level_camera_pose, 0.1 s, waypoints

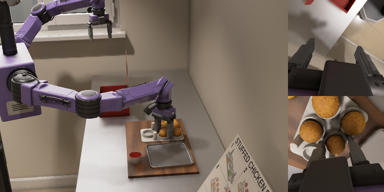R 61 839 1493, 0 100 0, 75 0 -66, 53. L -246 553 2022, 0 100 0, -89 0 -45, 94. Base. Camera 880, -1 41 91, 100 3 0
R515710623500600500575500434053 L438638756500600500411500455094 B500500500

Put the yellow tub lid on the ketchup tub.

R516704624500600500574500433053
